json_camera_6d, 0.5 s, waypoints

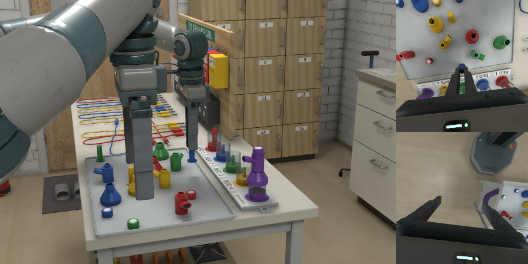R -89 59 749, 1 95 31, -23 -30 93, 128. L -16 32 1326, 1 95 31, -23 -30 93, 13. Base. Camera 540, -1 -95 -31
{"right": {"position": [-0.089, 0.059, 0.749], "rotation": [-0.974, 0.081, -0.211, -0.225, -0.302, 0.926], "gripper": 0.128}, "left": {"position": [-0.016, 0.032, 1.326], "rotation": [-0.974, 0.081, -0.212, -0.227, -0.304, 0.925], "gripper": 0.013}, "base": [0.000, 0.000, 0.000]}

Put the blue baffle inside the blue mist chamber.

{"right": {"position": [-0.088, 0.059, 0.749], "rotation": [-0.974, 0.080, -0.211, -0.225, -0.302, 0.926], "gripper": 0.128}, "left": {"position": [0.071, -0.033, 1.411], "rotation": [-0.974, 0.084, -0.212, -0.228, -0.304, 0.925], "gripper": 0.000}, "base": [0.000, 0.000, 0.000]}
